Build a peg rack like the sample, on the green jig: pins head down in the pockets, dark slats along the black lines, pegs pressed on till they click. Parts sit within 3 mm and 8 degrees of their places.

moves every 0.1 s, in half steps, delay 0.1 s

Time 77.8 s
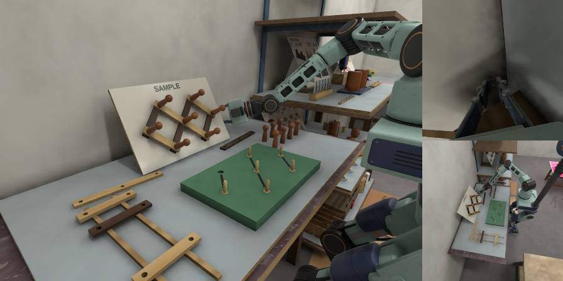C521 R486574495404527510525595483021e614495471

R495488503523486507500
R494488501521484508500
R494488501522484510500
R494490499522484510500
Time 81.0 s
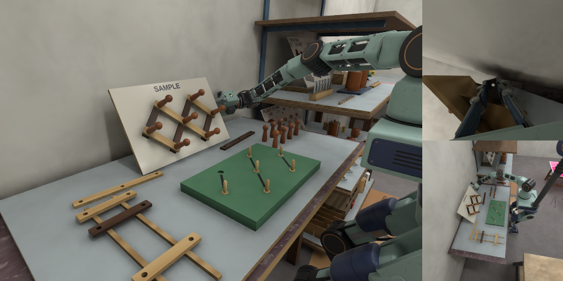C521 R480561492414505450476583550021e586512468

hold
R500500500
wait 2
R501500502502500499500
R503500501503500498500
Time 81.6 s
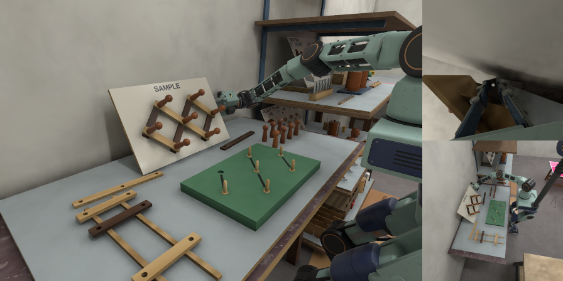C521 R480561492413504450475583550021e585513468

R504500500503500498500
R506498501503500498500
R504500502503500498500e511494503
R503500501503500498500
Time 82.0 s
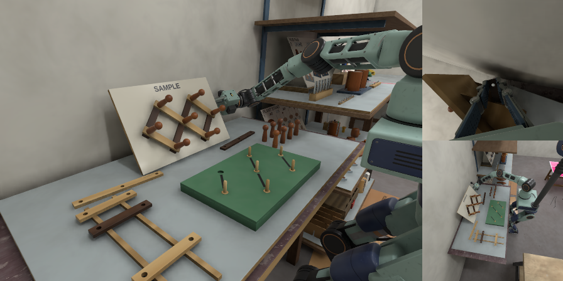C521 R481561492413507450477582552021e586511468

hold
hold
hold
R500500500504498502500
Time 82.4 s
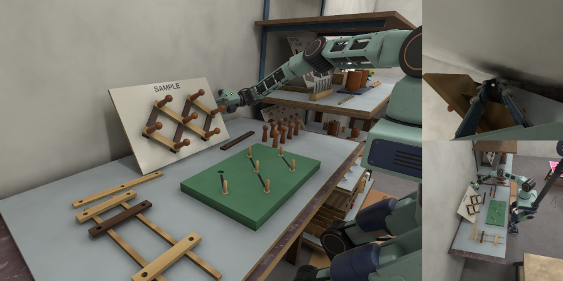C521 R481561492414508451477581553021e588510468

R499500503505498504500
R499500503506500506500
R499500503507500507500
R499500503510500508500
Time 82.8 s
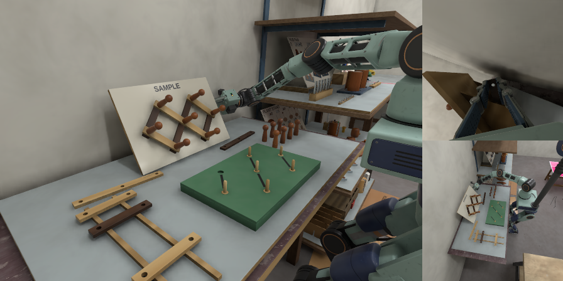C521 R481561493414507450474579556021e587511468

R499500503510498508500
R501500502510498508500
R501500502510498508500
R501498502510498508500
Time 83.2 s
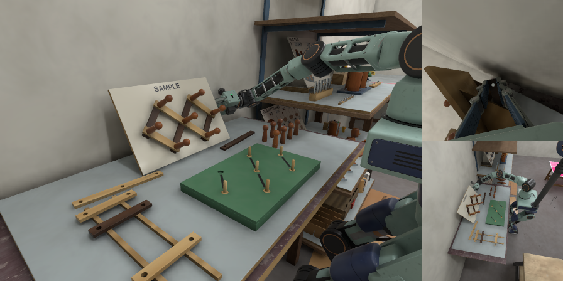C521 R480561493414505450469573561021e586513468

R500498500511498507500
R500500500509498506500
R501500502508500505500
R501500502504500502500
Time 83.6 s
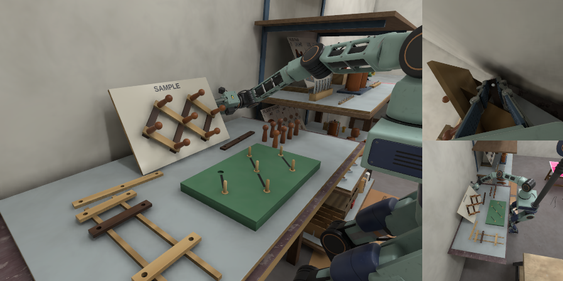C521 R480561493414504449464567565021e586515468

hold
hold
R499500503499504498500
R500502504496510498500
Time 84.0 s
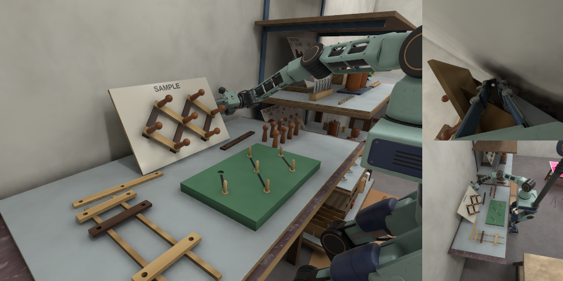C521 R480561493414504450464566566021e586515468

R503504505495518496500
R506506506493524497500
R507504507492524495500
R506506506492524495500e550474511
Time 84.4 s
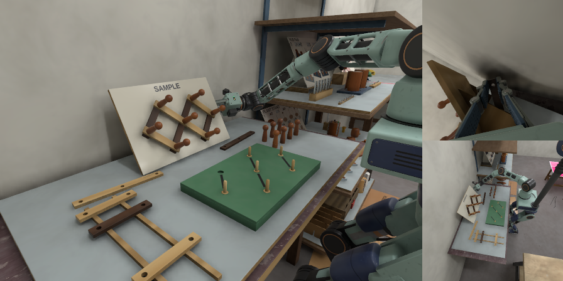C521 R481562494407503462475570567021e593508470

R505504504493518497500e545486507
R504502502494512499500
R499498498503498501500
R494494494508484502500
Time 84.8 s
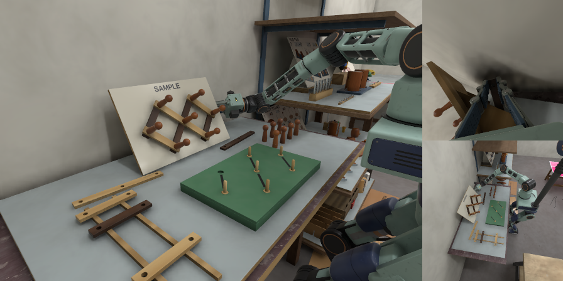C521 R482562495404504473484573567021e602505471

R493494493509476504500
R493496493508476505500
R497502495507484503500
R498508497504494502500
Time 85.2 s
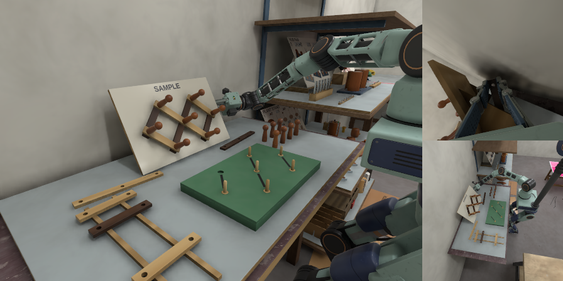C521 R481561494409504458472568568021e594508470

R502508499
R500506500
R500504500
hold
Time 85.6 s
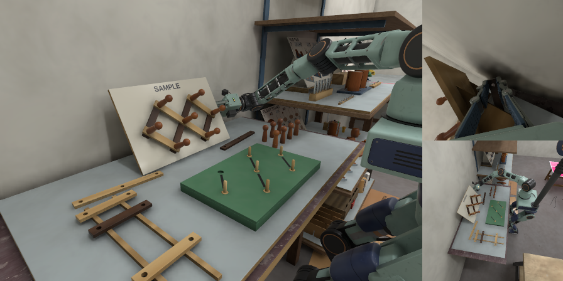C521 R481563493410504457470567568021e592511469

hold
hold
R501500502499504498500
R501502502496510498500
R504504502495518496500
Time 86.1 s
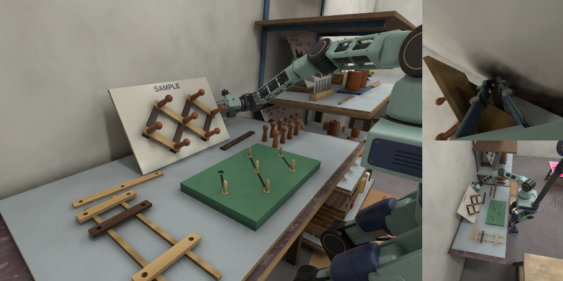C521 R481563493409504458471567568021e592511470

R505506504494522494500
R506504506495524492500
R506506506494522490500
R506508506491522489500e540476503
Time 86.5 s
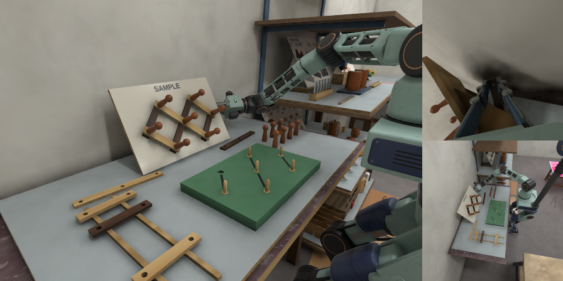C521 R481564494404506473485571569021e601504471

R504508507489522490500e539482502
R504510507488522489500e532484501
R503510508488520489500e526486500
R504510507486520490500e526492500
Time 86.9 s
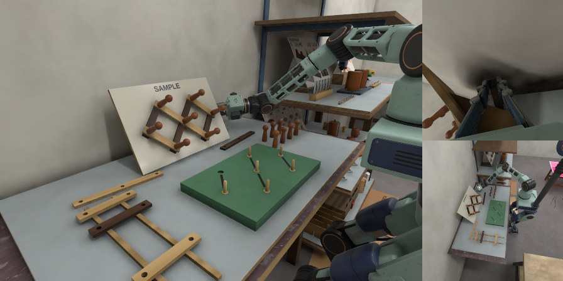C521 R482566495401512488502576564021e608500472

R505510508486520490500e531496500
R505512508486520490500e526500500
R506512506485520491500
R506514506483520492500
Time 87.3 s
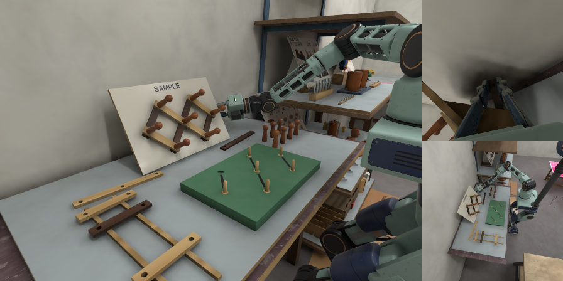C521 R483568497402519502517582555021e614499472

R509514506484520493500
R509514506484520493500
R509514504484520493500
R508514502483520496500
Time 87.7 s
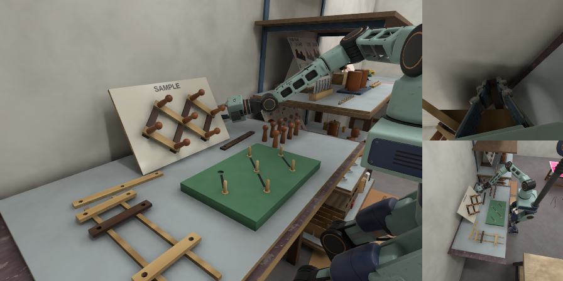C521 R485571498404525514529586541021e620502472

R510516501483520499500
R512516500484520501500
R513514499485520502500
R512514500487518501500
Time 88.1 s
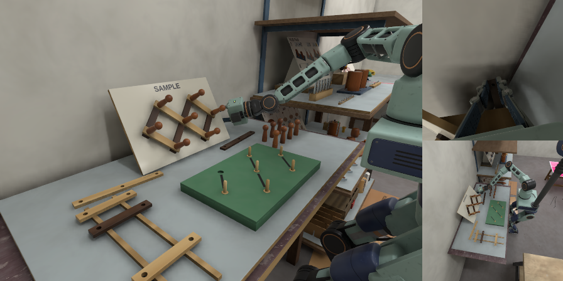C521 R487574498407529524535590526021e620500472

R507510500491512501500
R502504499496506500500
hold
R500500500
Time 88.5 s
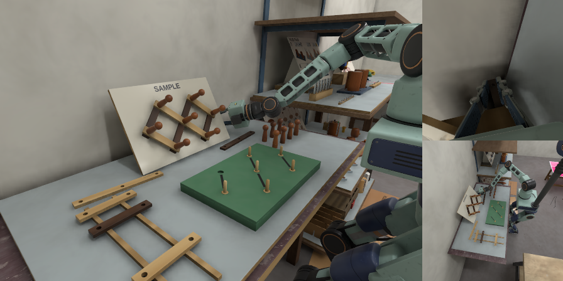C521 R489576498410530531535592516021e617498472

hold
hold
hold
R498500501498500501500
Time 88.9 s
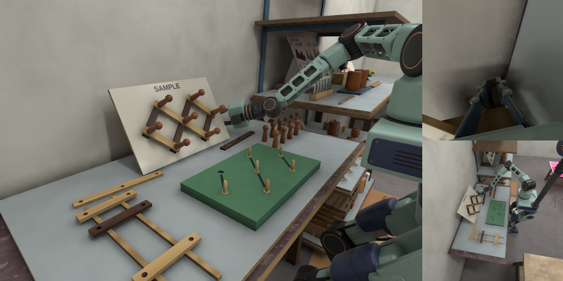C521 R489576498410530531535592516021e617498472

R497502499497502499500
R496504500497504499500
R494504501496504500500
R492506503496504500500
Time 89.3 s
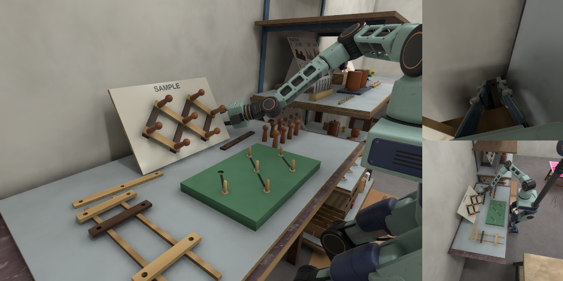C521 R488577498410530531536592514021e616498472

R491504501496504500500
R494504501496506500500
R496504505496506500500
R498504504497506499500
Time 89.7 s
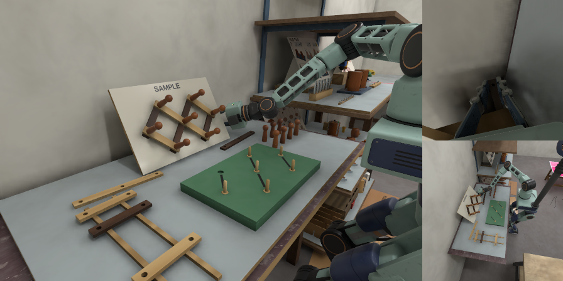C521 R487578499411531534536593509021e614499472

R498504504497508499500
R497502502497508499500
R497502502497506499500
R497502502497506499500
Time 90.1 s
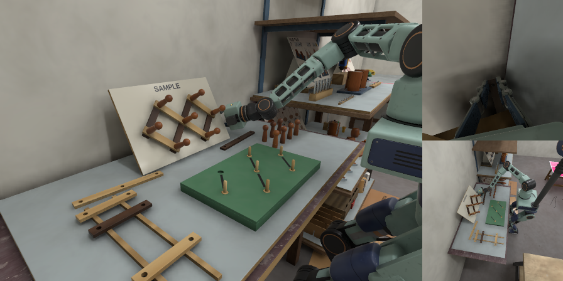C521 R486579499413532537536593505021e611498472

hold
R498500501500502500500
hold
R500500500
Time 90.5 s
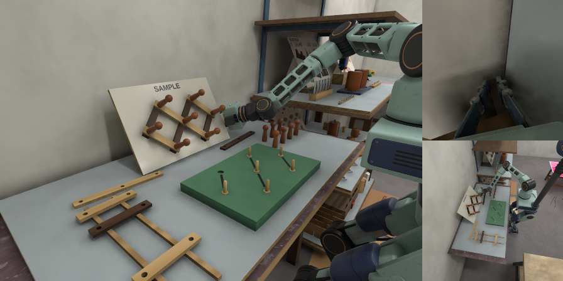C521 R485579500414532540536593503021e609497472

hold
hold
hold
R510496501
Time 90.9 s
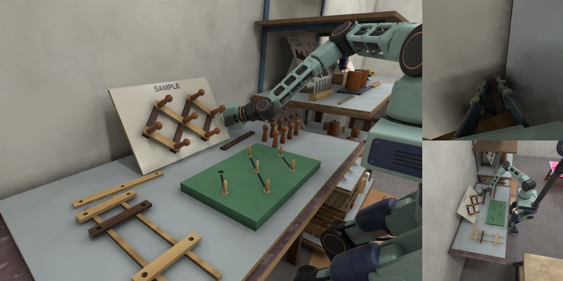C521 R485579500414532540536593503021e609497472

R518492503500502500500
R528488518500506500500
R532486532498510501500
R533484538499510503500
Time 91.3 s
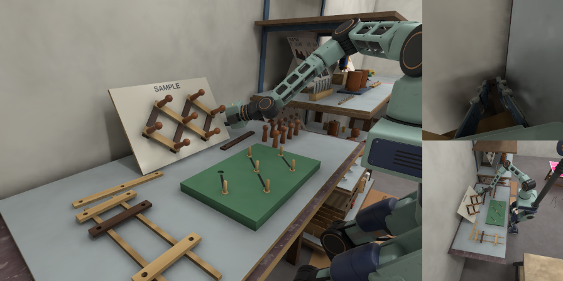C521 R489577501415532541536593502021e612495471

R532482539501512502500
R532482539501512502500
R532482536500512500500
R529486527497514495500
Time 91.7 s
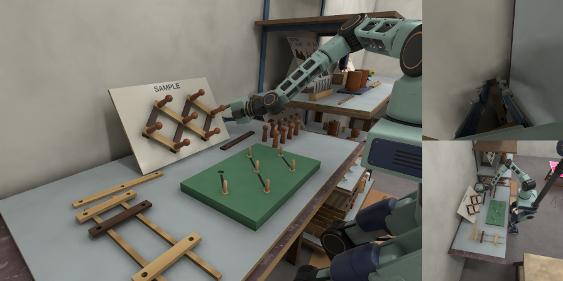C521 R496574509418531548535594499021e616492471

R524490516491514489500
R519494507488514484500
R517496504487516482500
R515496502484516482500
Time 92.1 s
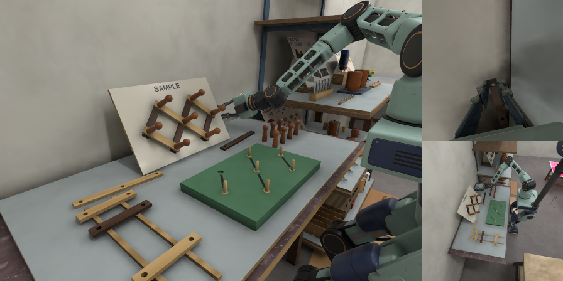C521 R502571514426539554541591491021e614482469

R515496502484516482500
R517494501482514483500
R517496501482516483500
R517496504481516481500
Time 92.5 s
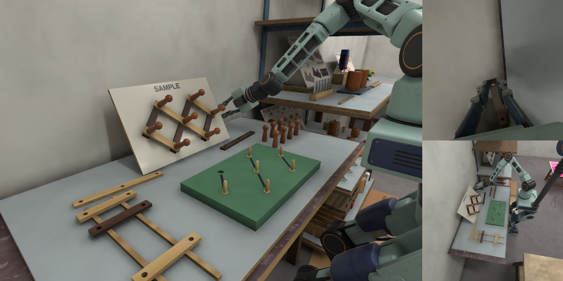C521 R505570514438554557550583475021e605467463

R515496502481514481500
R515494502480514484500
R518496503480514484500
R521498503482514483500
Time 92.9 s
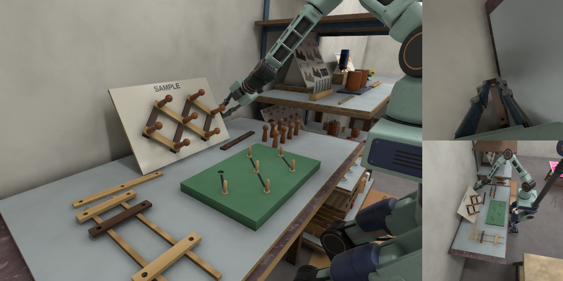C521 R509570514451569554556572458021e593454454

R523496502484514482500
R520494502487512482500
R514492503489512486500
R512490504489512486500e374512400
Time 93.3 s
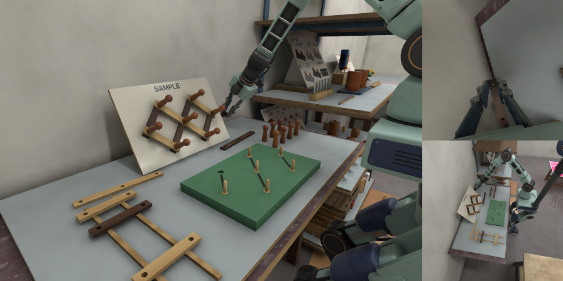C521 R514569515465580548559559445021e574446439

R516490507488512484500e387530410
R525492506487512482500
R523492507486514481500
R525496506484514482500
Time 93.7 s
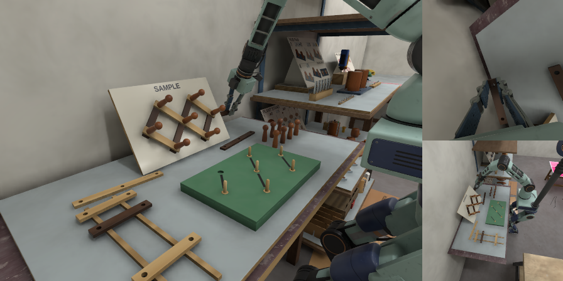C521 R517567516477588541559546434021e552450421

R524498504482514483500
R525498506480514484500
R524498504480514484500
R524498504482512486500
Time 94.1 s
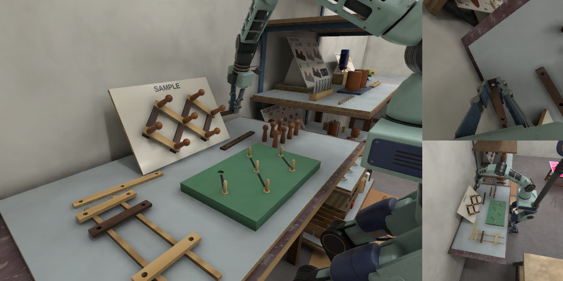C521 R522566516493595531556529423021e544459419

R518498503485510491500
R514498503489508493500
hold
hold
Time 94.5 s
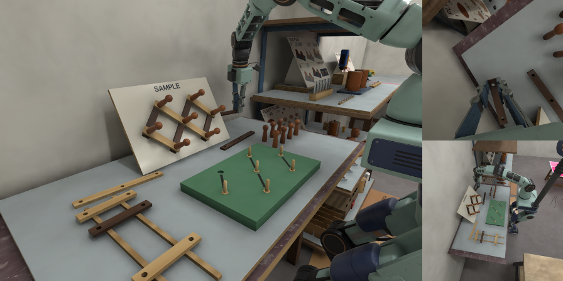C521 R526565517503598520552515416021e543465424

hold
R515482486
R533468470497500499500
R559466451496500498500
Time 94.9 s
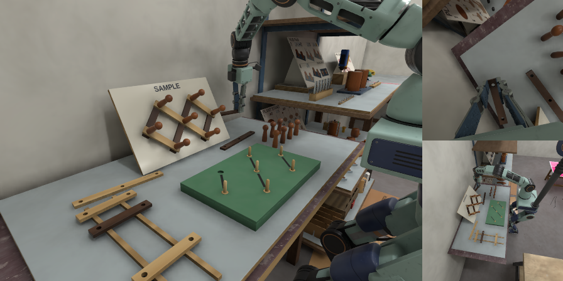C521 R527564516504598519551514415021e543464423

R577480442495498496500
R587490439495498496500e523446462
R587496439495500496500e524452466
R588498438495500496500e527454471
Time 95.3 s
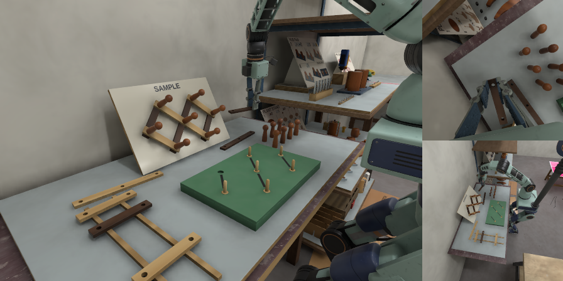C521 R542559504504598517553512416021e548451415

R589498439495500496500
R589500439492498495500
R591500438
R589500439495500496500
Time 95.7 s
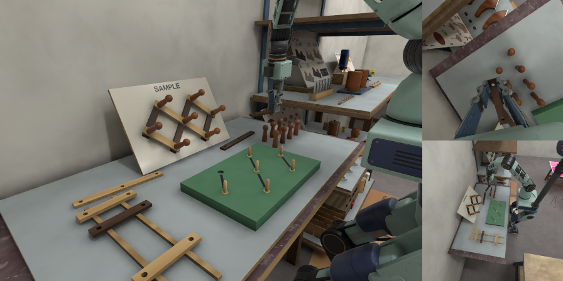C521 R561559491506599514554508416021e556440409

R588500438494500494500
R588502438494500494500
R587506439495498496500
R586520441495498496500
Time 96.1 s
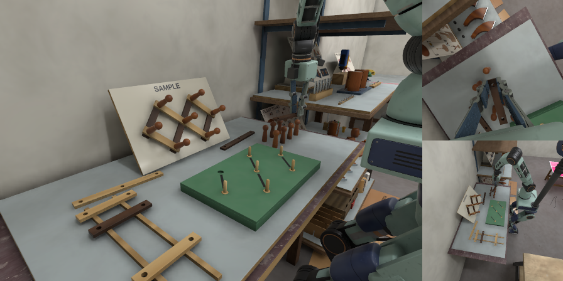C521 R580559477508599510554504416021e565432405

R579538446495500496500
R557564462495500496500
R531580478496500498500e489532566
R514574492
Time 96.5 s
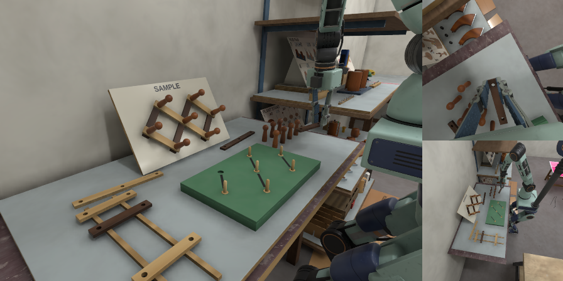C521 R596568466510599508555501417021e572429409

R505556497
R502534499
R499518498
hold
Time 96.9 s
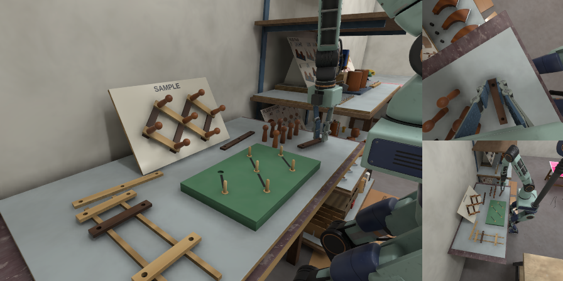C521 R598580465511599507555500417021e570435421

hold
hold
R499502503
R499504503
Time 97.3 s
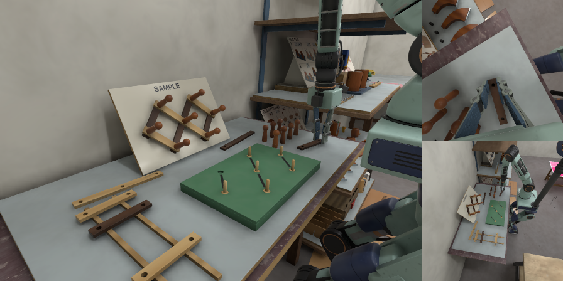C521 R597581465510599507555500417021e571435421

R500504500
hold
hold
hold
R500504500
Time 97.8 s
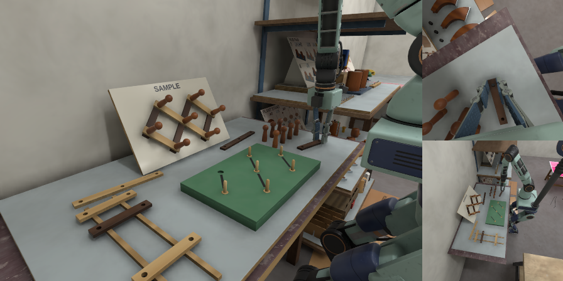C521 R597582465510599506555500417021e571436422

R500506500
hold
hold
R500504500499500498515
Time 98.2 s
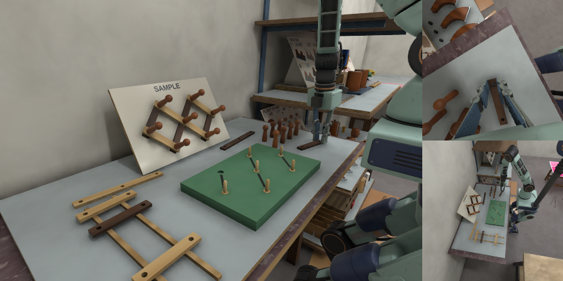C521 R597582465510599506555500417021e571436423

hold
R500502500502500499500
hold
R498484501
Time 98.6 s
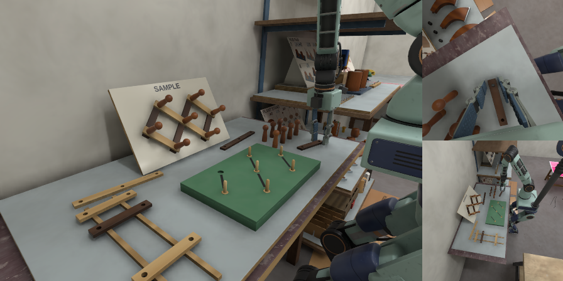C521 R597582465511599506555500416036e570436423

R499454503
R498432501
R497426502
R494438506500492500500
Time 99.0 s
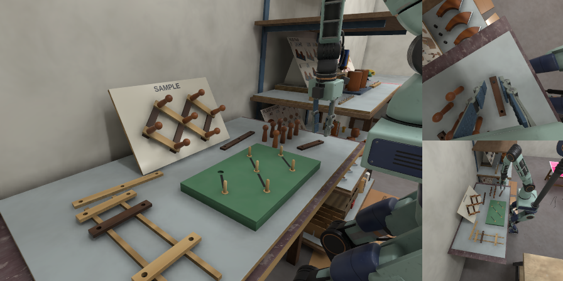C521 R597572465510599507555500417037e570432415

R491458508501480497500
R489476509501470494500
R484484512504464495500
R483486515504462495500
